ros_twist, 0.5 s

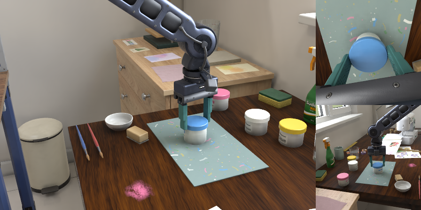R 360 789 62, 0 0 -100, 23 -97 0, 68. Camera 1132 435 486, -87 28 -40, 32 95 -3

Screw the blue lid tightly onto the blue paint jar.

twist: {linear: {x: 0.009, y: 0.004, z: 0.000}, angular: {x: 0.00, y: 0.00, z: 0.00}}
gripper: {position: 0.058}
